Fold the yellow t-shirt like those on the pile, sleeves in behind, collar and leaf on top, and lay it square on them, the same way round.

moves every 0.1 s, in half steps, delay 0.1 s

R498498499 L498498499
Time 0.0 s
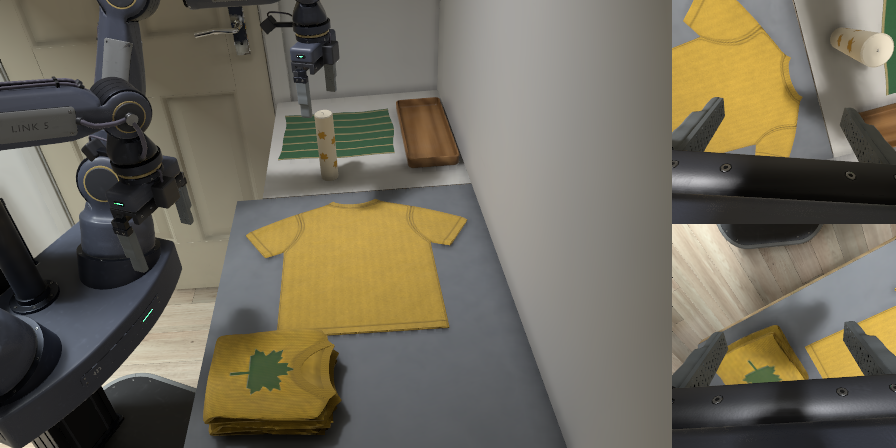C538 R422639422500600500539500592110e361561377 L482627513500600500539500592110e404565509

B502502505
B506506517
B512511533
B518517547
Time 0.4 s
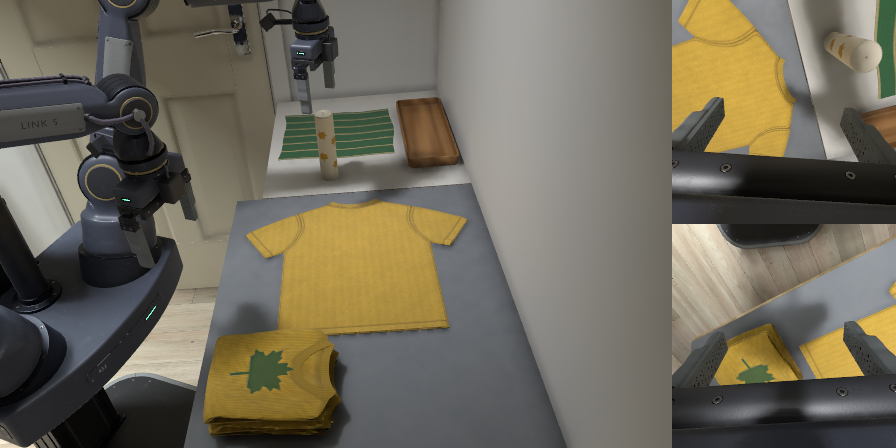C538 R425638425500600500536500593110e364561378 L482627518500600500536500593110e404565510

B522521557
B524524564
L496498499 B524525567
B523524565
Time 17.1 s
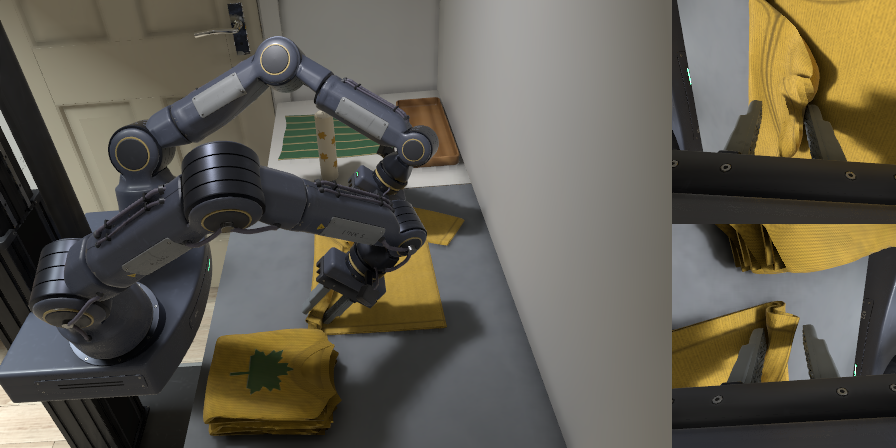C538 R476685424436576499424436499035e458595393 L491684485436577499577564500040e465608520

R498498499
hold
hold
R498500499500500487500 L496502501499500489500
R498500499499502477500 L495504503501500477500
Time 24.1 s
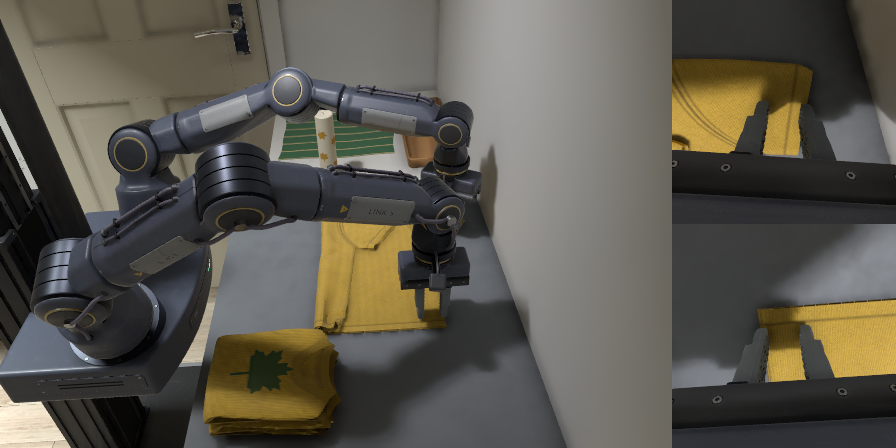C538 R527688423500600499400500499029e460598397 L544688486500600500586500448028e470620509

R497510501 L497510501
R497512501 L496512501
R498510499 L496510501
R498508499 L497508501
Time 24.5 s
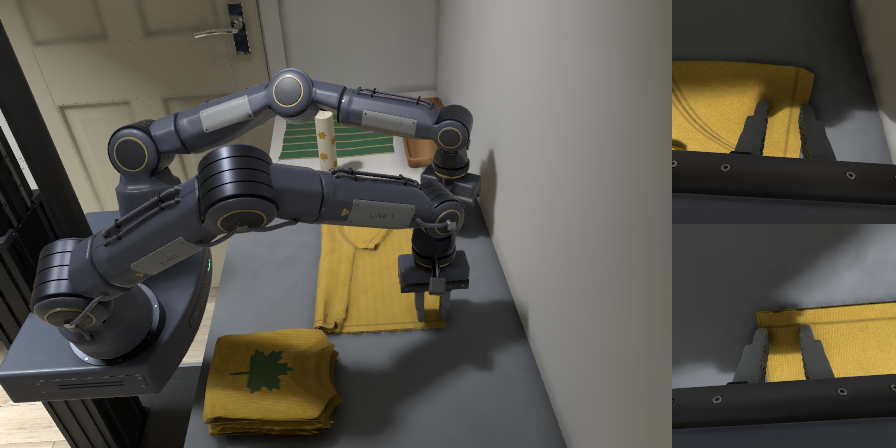C538 R527690423500600499400500499029e461599397 L544690486500600500586500448028e470620509

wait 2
R498506499
hold
L497506501
hold
R498504499
L497504501
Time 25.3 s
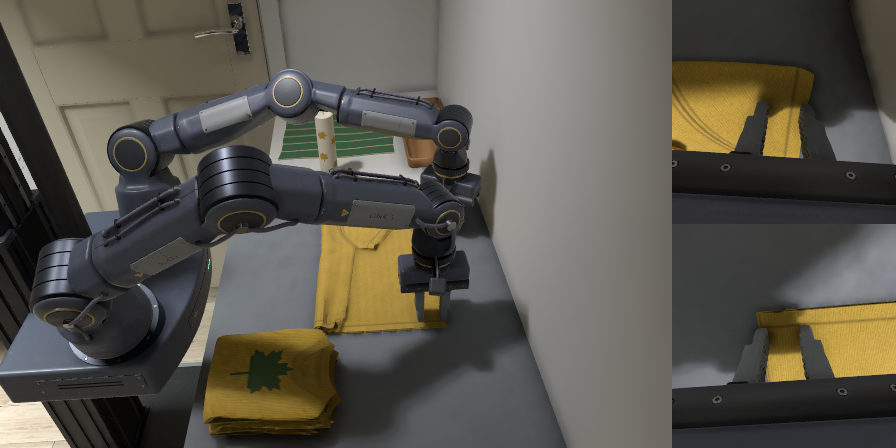C538 R527690423500600500400500499029e461599397 L544690486500600500586500448028e470621509

hold
R496504499 L496504501
R494504500500500500494 L493504502500500500495
R494504500 L492506504
R492504499500500500490 L492504504500500500490
R492504499500500500490 L491504503
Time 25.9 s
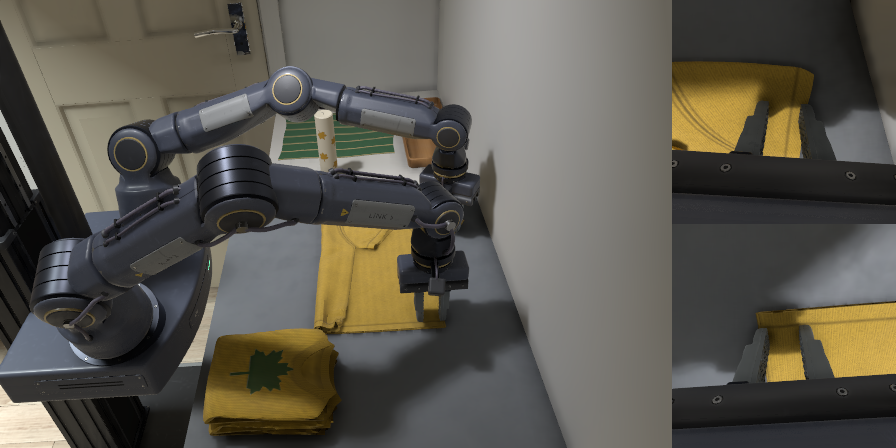C538 R527690423500600500400500499028e461598397 L544690486501600500586499448025e470620510

R494506500500500500496 L492506504501500503497
R492504499 L492506504
R490504499500500500492 L492506504500500500495
R491506501500500500491 L492506506
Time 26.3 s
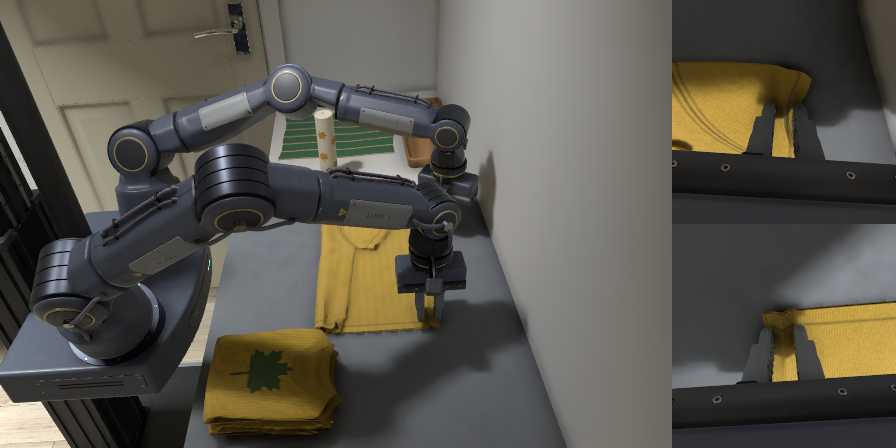C538 R526690423500600500400500499018e460598396 L543690487500600500586500448015e469619511

R491506501 L492506504500500500497
R494504500500500500497 L492506504
R492504499 L491506503501500503497
R494506500
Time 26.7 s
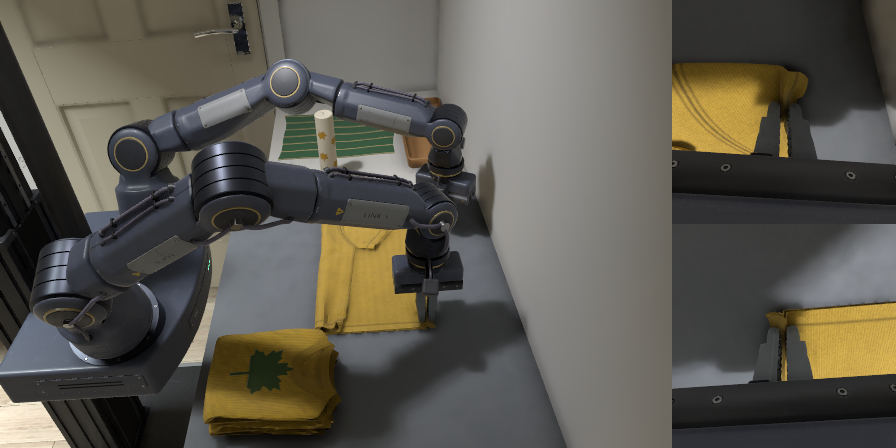C538 R525690423500600500400500499005e460597396 L542690487501600500586499448006e469617513

hold
hold
R496504501500500500490
hold
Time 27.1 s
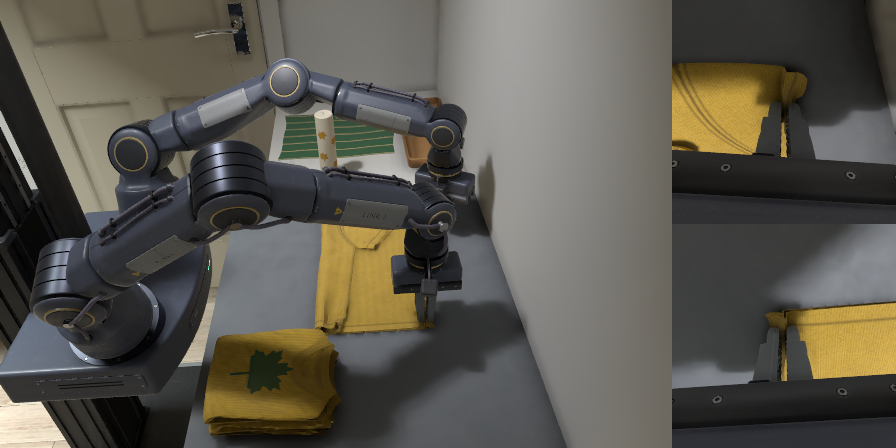C538 R524690423500600500400500499004e460597396 L542690487500600500586500448004e469617513

hold
hold
R498506499
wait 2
R496502501 L493500502
R496500501 L491492501
R496496501 L487484500
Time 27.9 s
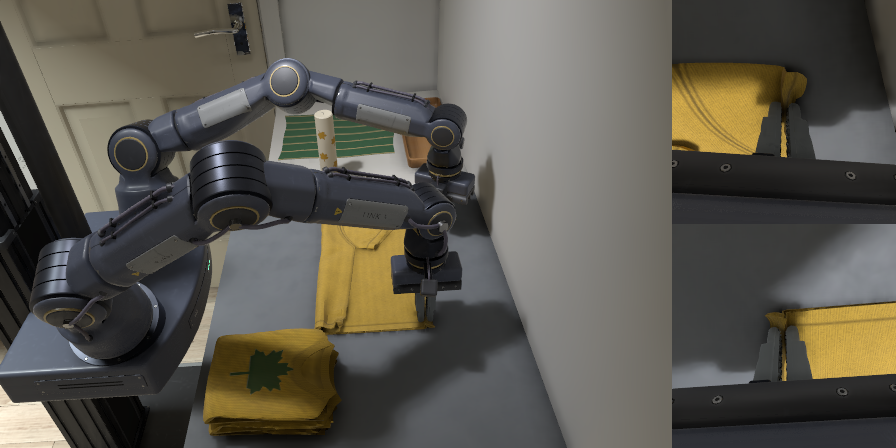C538 R524690423500600500400500499004e459596396 L542690488500600500586500448004e469617513

R496492501 L485476499
R494488500 L484470499500498500500
R494486500 L483468501499492497500
R494486500 L479466501499484496500
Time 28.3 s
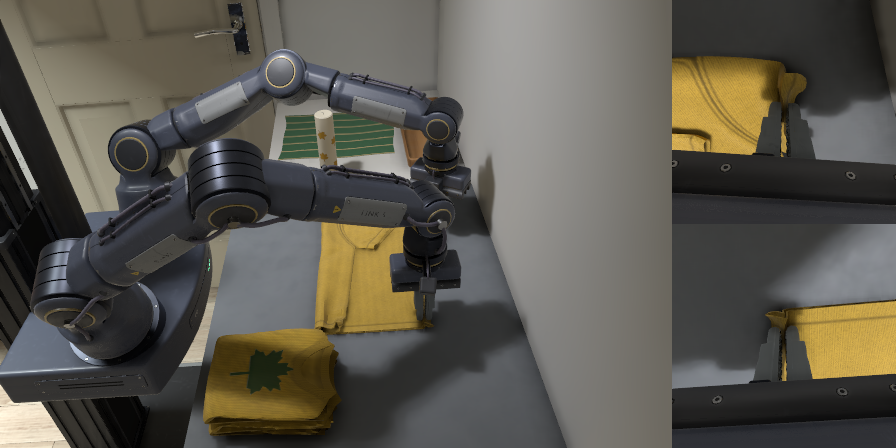C538 R524689423500600500400500499004e459595396 L539686488500600500586500449004e467612514

R491486501499500497500 L474466502499476496500
R489486501499500496500 L473466499499472496500
R490486499500500494500 L471468499499472496500
R490488499 L469470498499474496500
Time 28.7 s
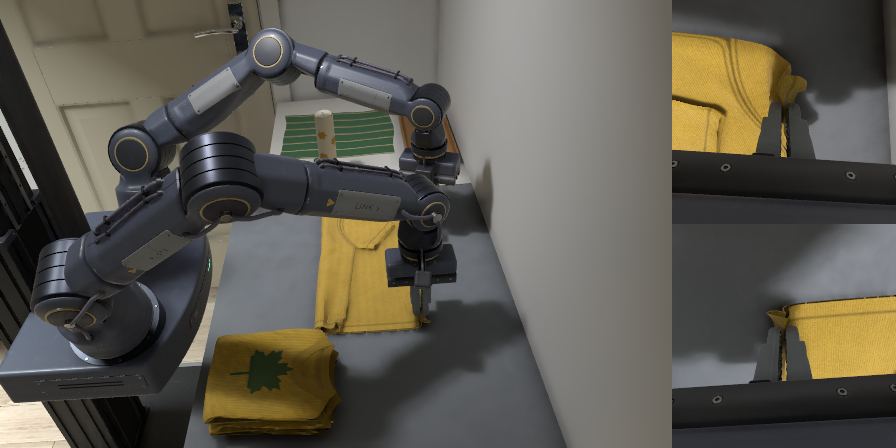C538 R522686424502600500400502499004e457592395 L534679488503600500593497463004e462602518

R489486501499500496500 L468470500499472496500
R487488500500500494500 L466472501501472496500
R485490499500500494500 L464474501501474496500
R485490499499500496500 L460472500500474494500
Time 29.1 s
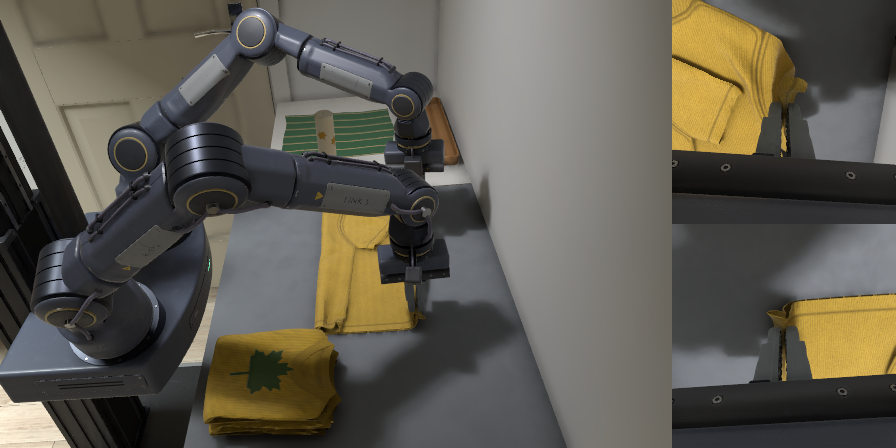C538 R520684423505600500400505499004e453589394 L528672488507600501598494484004e456593520

R485492499499500496500 L458476499500472494500
R485494501500500494500 L456490498499472496500
R485498499 L458508501499474496500
R487500500501500496500 L460516501499474496500
